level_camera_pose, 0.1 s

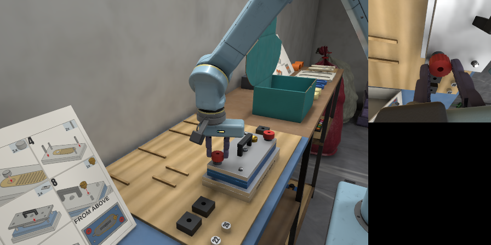R 55 326 550, 1 100 0, 98 -1 -21, 30. Camera 432, -2 40 92, 100 5 0
R514582388501600500598499479030

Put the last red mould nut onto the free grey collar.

R514582389500600500576499435022
